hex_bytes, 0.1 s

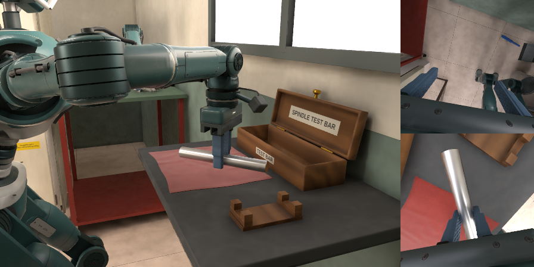R 44 262 675, -1 100 -1, -46 -1 -89, 24. L -271 206 1387, 0 100 0, 39 0 -92, 110. Base. Camera 328, 0 29 96, 100 1 0

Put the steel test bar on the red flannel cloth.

7787BC8047FF8018E6FF2800800800800800800000800800800
